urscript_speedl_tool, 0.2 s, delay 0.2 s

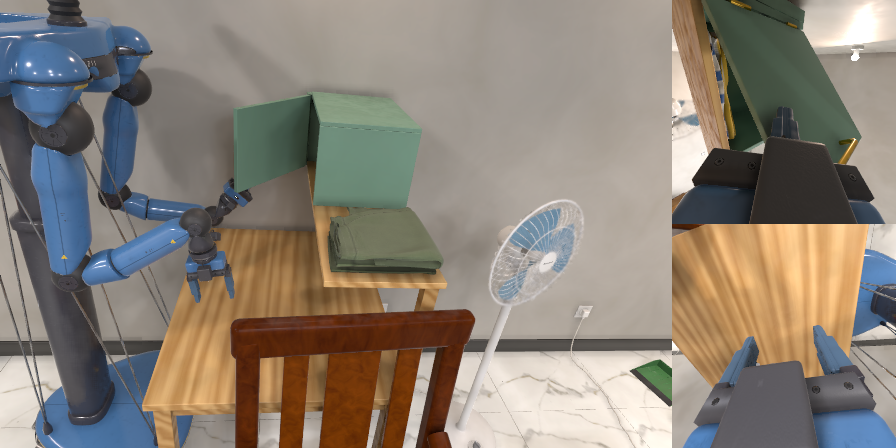R -254 740 911, 17 99 2, -98 17 -11, 80. L -220 575 1389, 67 -71 23, -67 -70 -22, 0. Base. Camera 932, 5 47 88, 99 -10 0

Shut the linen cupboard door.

speedl(in_tool([0.000, 0.000, 0.000, 0.00, 0.00, 0.00]), a=5) # right
rq_move(38) # right
speedl(in_tool([-0.120, -0.053, 0.082, 0.28, -0.16, -0.14]), a=5) # left
rq_move(255) # left
set_base([0.000, 0.000, 0.00])
